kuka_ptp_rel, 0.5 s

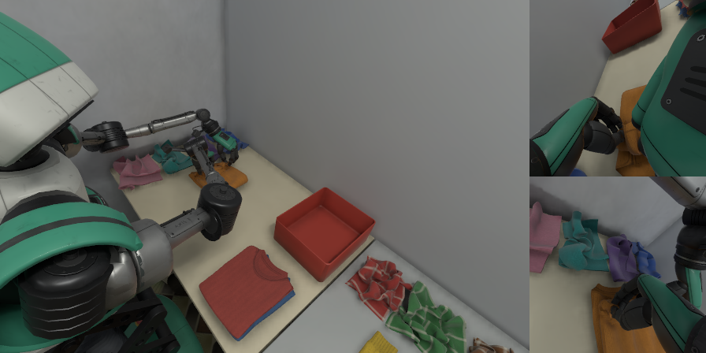R joints 80 -8 -89 65 55 -51 29, 494 247 46, 1 1 -100, 62 79 1, 0, tips 16 43 122, 21 57 125, 4 56 124, -12 53 122, -28 55 109. L joints 57 38 -39 69 78 -69 -45, 617 234 49, 0 0 -100, -57 82 0, 0, tips 16 -42 123, 21 -57 125, 4 -56 125, -12 -51 122, -27 -54 110. Torso joints 229. Base. Camera 110 -499 707, 55 54 -63, 74 -67 8

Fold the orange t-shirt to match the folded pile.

R: PTP_REL {A1 0.46, A2 -3.33, A3 0.49, A4 -3.75, A5 0.63, A6 -1.08, A7 -0.49}
L: PTP_REL {A1 0.66, A2 0.47, A3 0.80, A4 -1.98, A5 1.71, A6 -1.77, A7 -3.45}
L: GRIP(0.4)
